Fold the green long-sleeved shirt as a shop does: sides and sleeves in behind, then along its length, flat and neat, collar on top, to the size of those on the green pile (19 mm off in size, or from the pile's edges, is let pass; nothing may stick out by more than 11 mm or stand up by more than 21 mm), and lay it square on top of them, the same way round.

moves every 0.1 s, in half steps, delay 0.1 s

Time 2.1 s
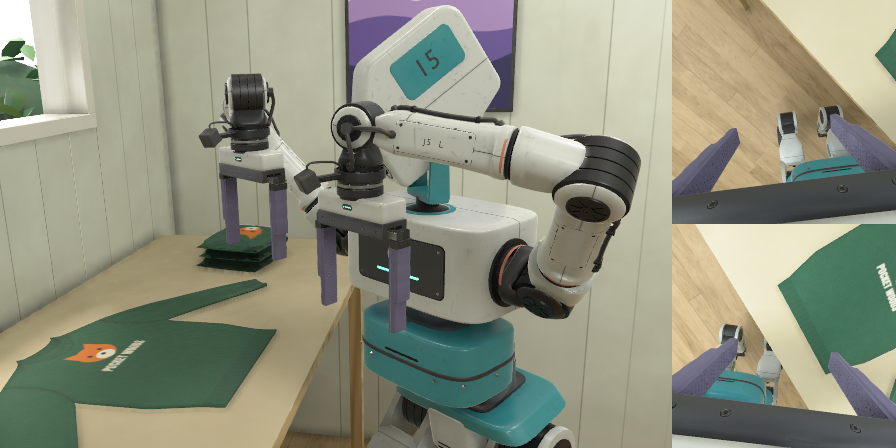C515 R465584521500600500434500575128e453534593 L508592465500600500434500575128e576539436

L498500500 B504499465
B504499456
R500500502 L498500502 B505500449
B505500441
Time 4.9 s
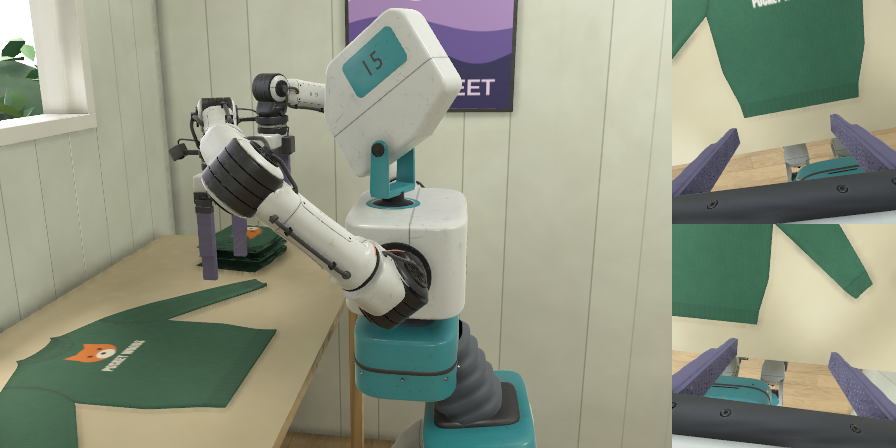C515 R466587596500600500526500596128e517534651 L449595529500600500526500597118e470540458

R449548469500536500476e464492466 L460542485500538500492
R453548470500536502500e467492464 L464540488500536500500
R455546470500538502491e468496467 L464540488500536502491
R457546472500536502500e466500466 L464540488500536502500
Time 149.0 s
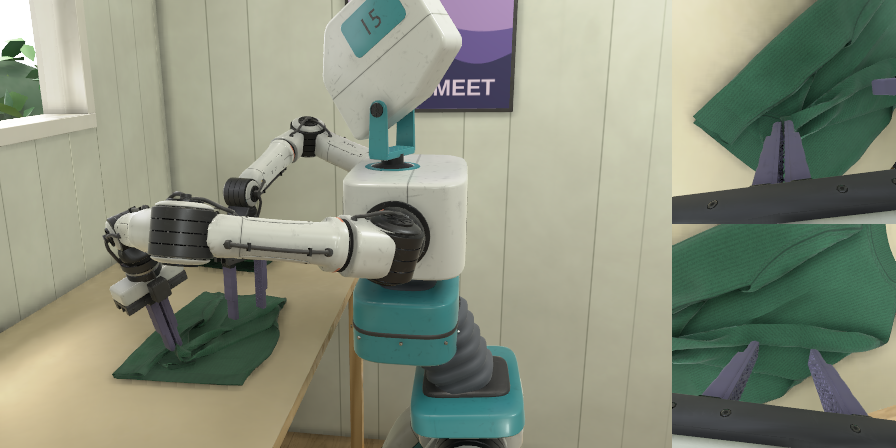C515 R451638584500600501565500576070e483550648 L420637541516595528568469566003e448559460

R512506492
R507512495
R504520499
R502526498
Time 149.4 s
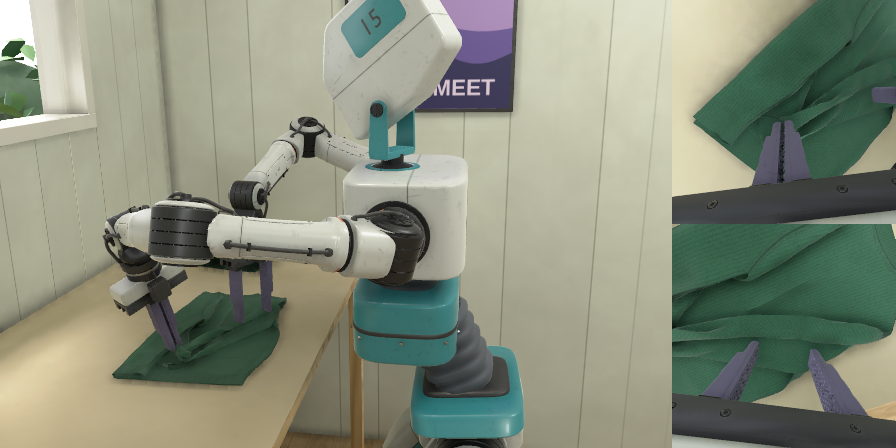C515 R453640582500600500565500576070e483550648 L420637541516595528568469566003e448559460

R502522498
R502516500
R500508502
R498504502
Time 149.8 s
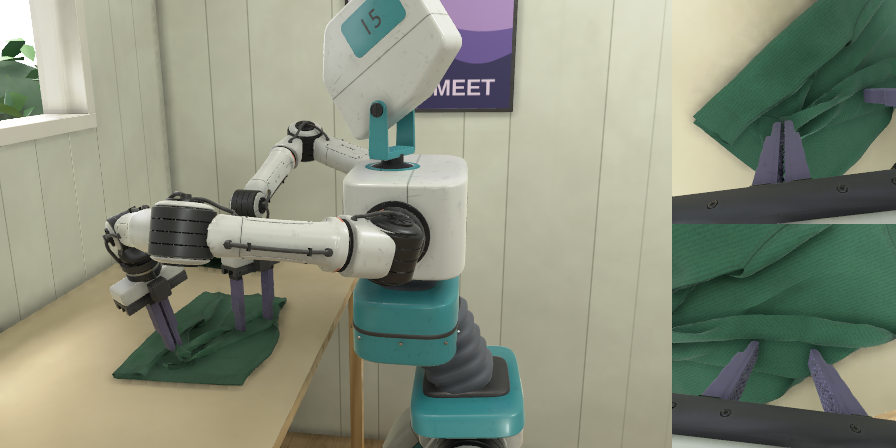C515 R454644582500600500565500576070e482552647 L420637541516595528568469566003e448559460

R495502503
R492500507
R490500510
R488500510
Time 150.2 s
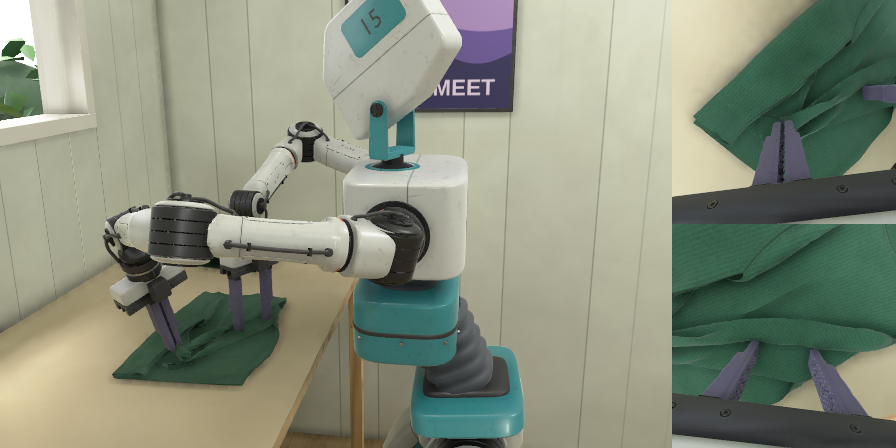C515 R453645583500600500565500576070e482553648 L420637541516595528568469566003e448559460

R487500512
R485500513
R483500515
R480500518
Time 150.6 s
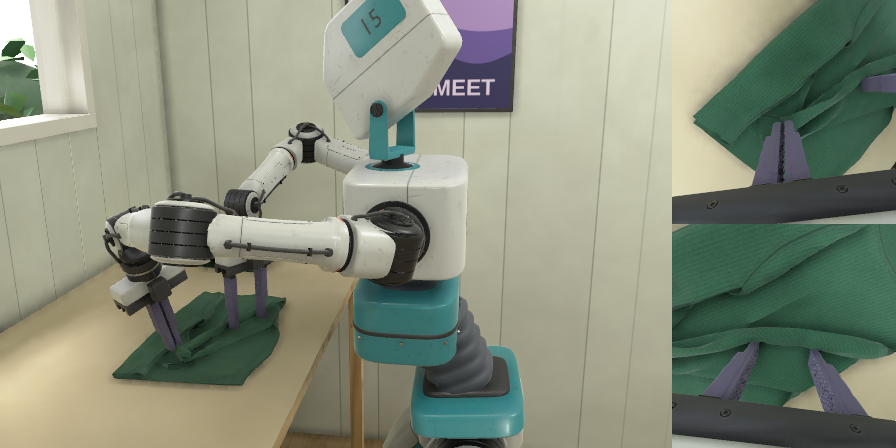C515 R449645586500600500565500576070e482554649 L420637541516595528568469566003e448559460

R479500520
R477500520
R475500521
R473500523e502500502
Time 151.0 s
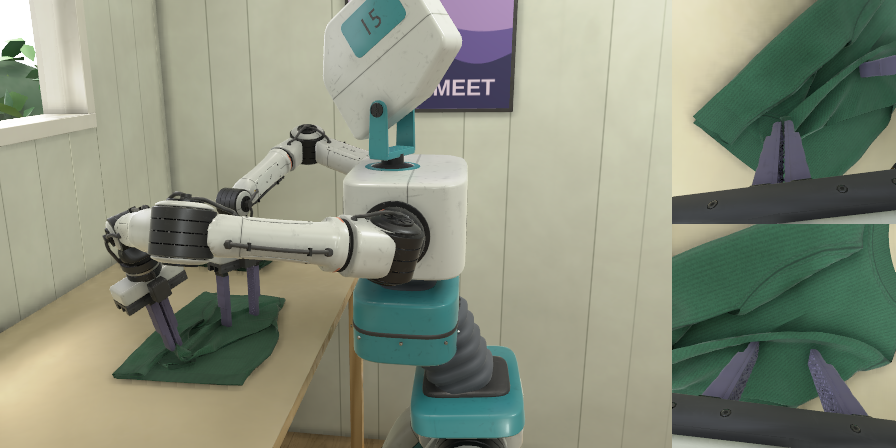C515 R444645590500600500565500576070e483555651 L420637541516595528568469566003e448559460

R472500525e502500502
R473500523e502502502
R483500515
hold
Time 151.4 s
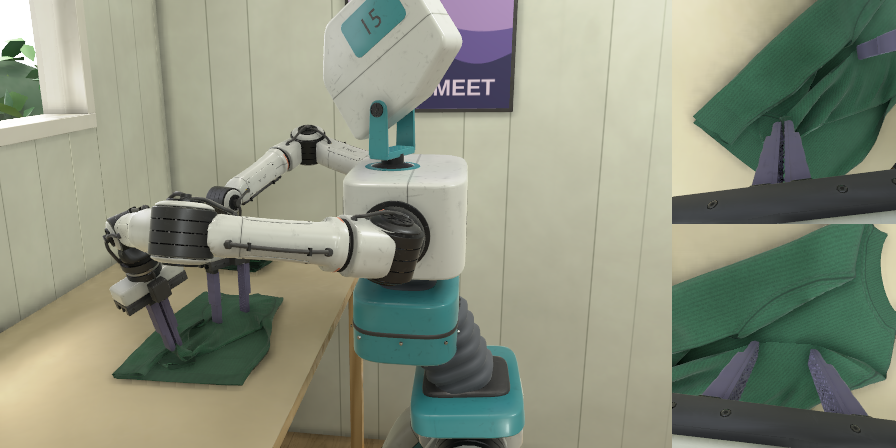C515 R439645595500600500565500576070e484555651 L420638541516595528568469566003e448559460

hold
R500500500
hold
R500496500500498500505
R502480500498494498500
R504468499495490495510
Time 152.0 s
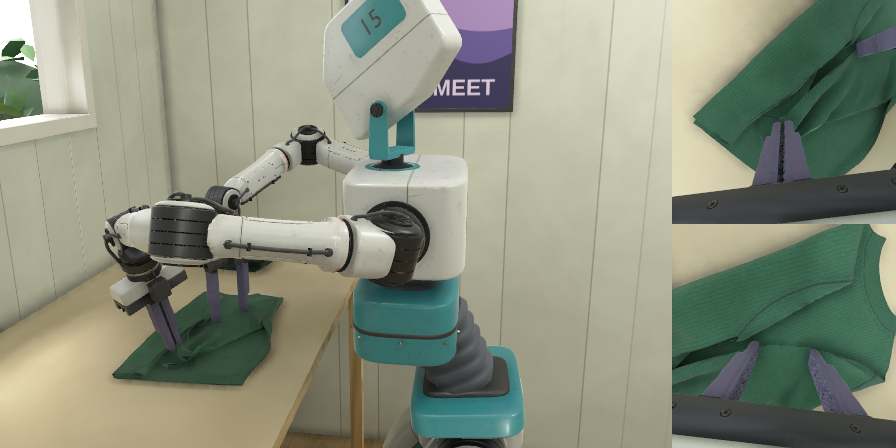C515 R438645596500600500565500576070e484555651 L420637541516595528568469566003e448559460

R506470499495490495500
R510480500495488495520
R518492504495482493500
R526500504496476489510
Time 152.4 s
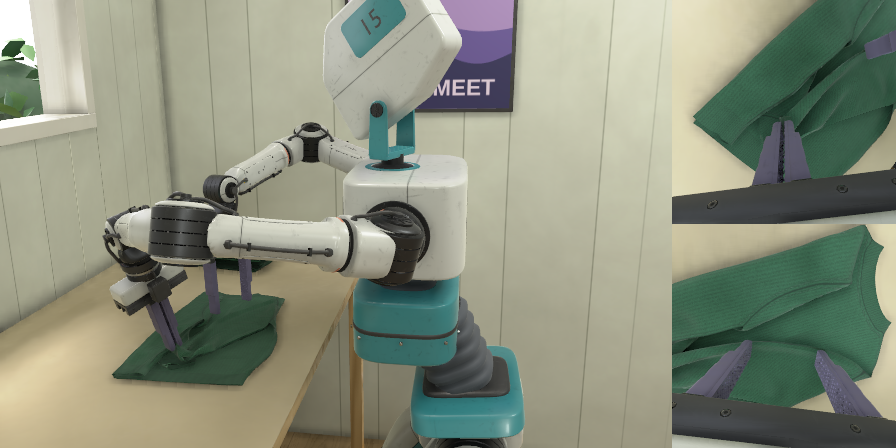C515 R440638596504600497558500581090e485554653 L420637541516595528568469566003e448559460

R534500503496474489500
R538500504496474489510
R540500505496474489500
R540502503494474489510
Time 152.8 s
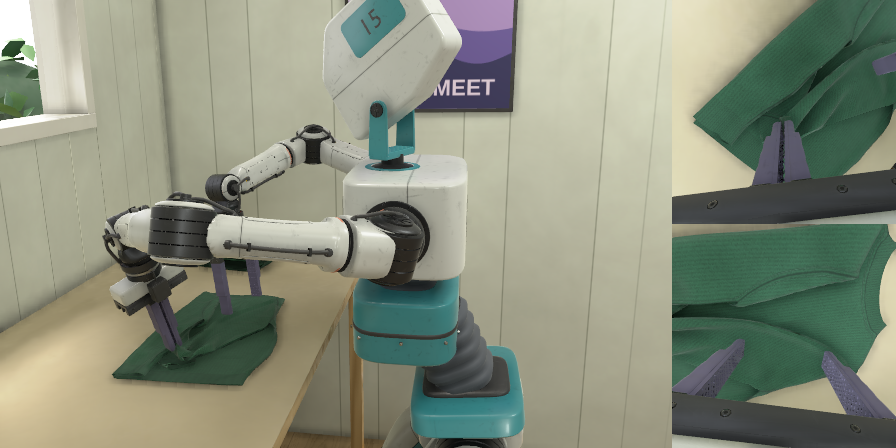C515 R447638596512599495541499591110e487556655 L420637541516595528568469566003e448559460

R534502503494476489500e503502505
R524502503496478491500
R515504499499486494500
R510510500499494496500
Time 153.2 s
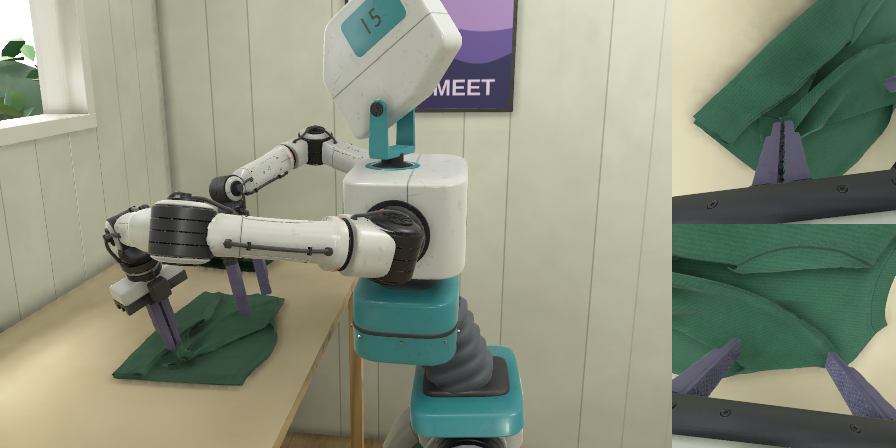C515 R454638597521598494524500597120e488557657 L420637541516595528568469566003e448558460

R508514500499498496500
R506520499501498496500
R502524500500496498500
R502522500
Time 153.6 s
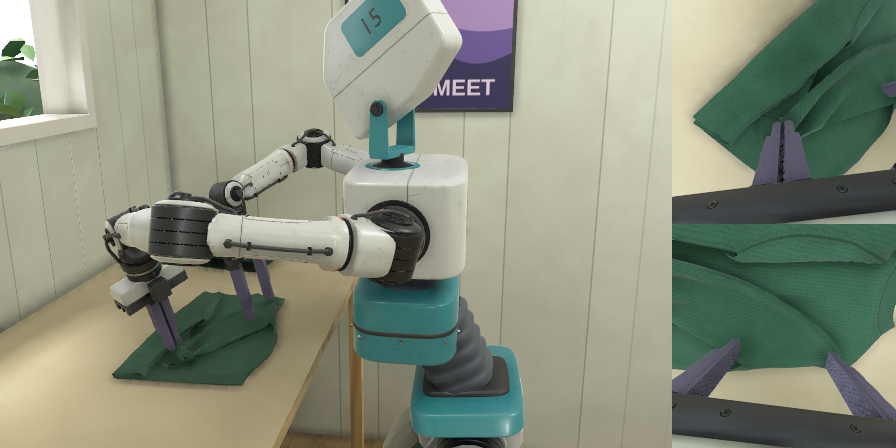C515 R456641597524597495520500598120e487559656 L420637541516595528568469566003e448559460

R502512500
R500504500500500498500
R500500500
hold
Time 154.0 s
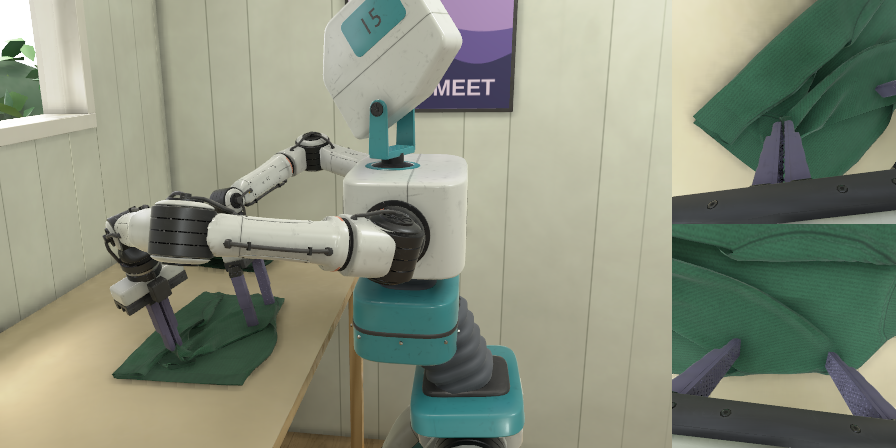C515 R456644597525597495519500598120e486560656 L420637541516595528568469566003e448559460

R502500498
R506500499
R511500498
R515500497
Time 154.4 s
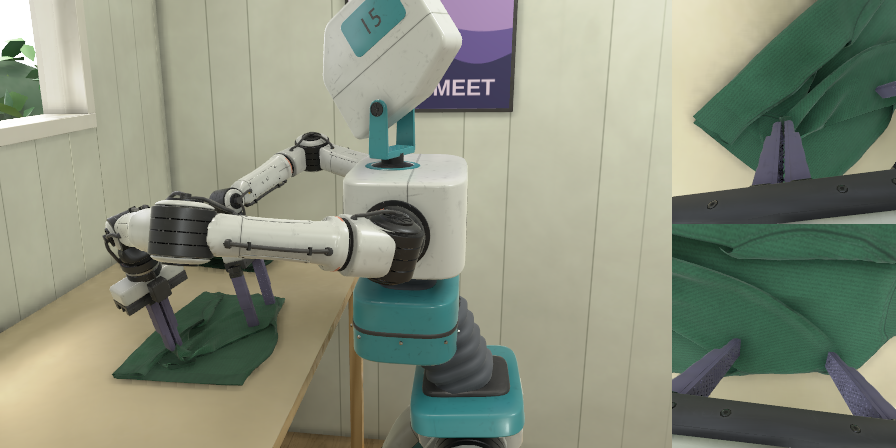C515 R457645597525597495519500598120e486560656 L420637541516595528568469566003e448559460

R515500497
R513500499
R513500499
R515500499
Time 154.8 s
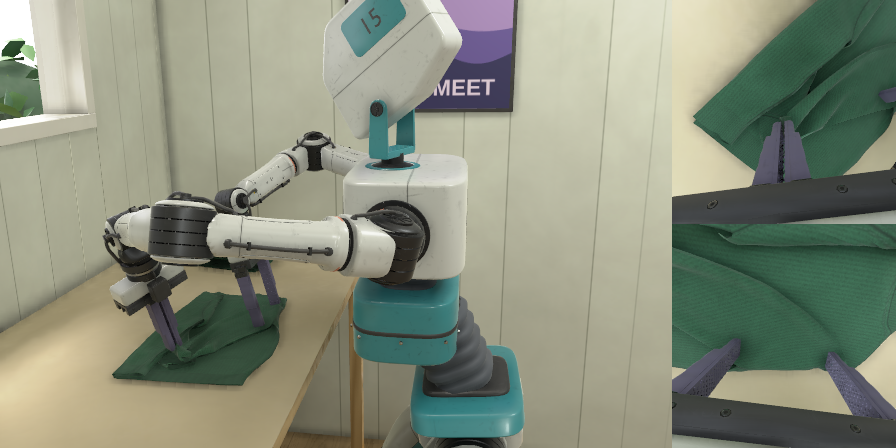C515 R460644596525597495519500598120e487560657 L420637541516595528568469566003e448559460

R515500499
R515500499
R513500499
R513500499498500500500
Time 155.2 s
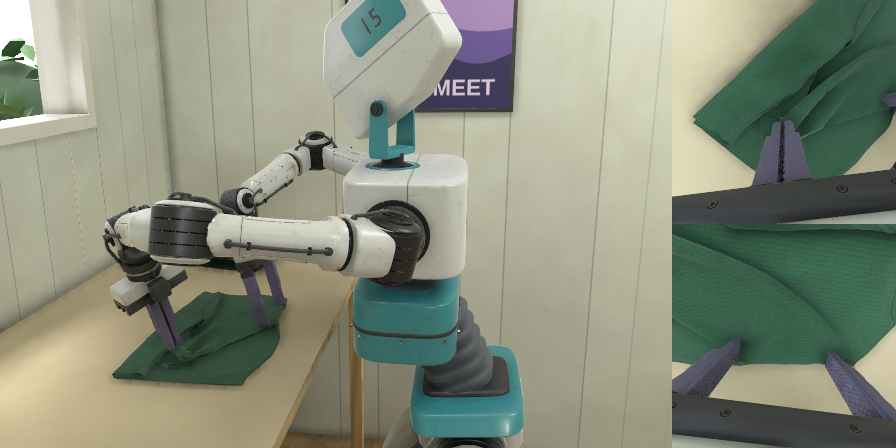C515 R463644596525597495519500598120e488560658 L420637541516595528568469566003e448559460

R515500499
R515502497
R513502497
hold
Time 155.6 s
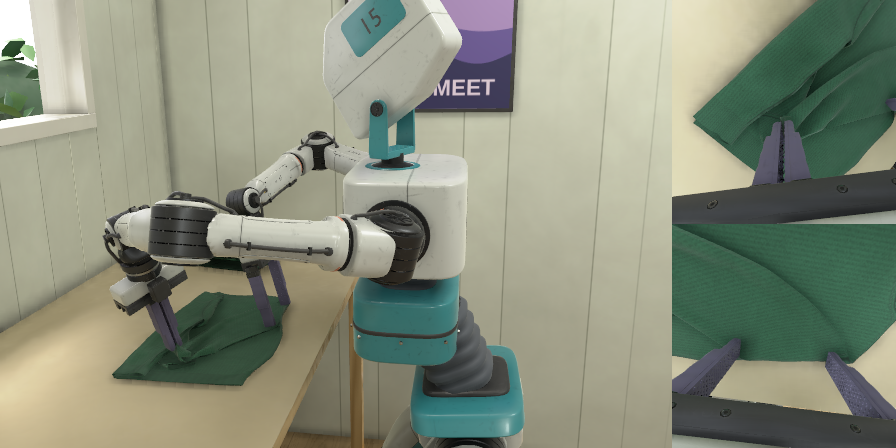C515 R466645596525597495519501598120e490560660 L420637541516595528568469566003e448559460

R502500500500500500500
hold
hold
R504500499
R510500500
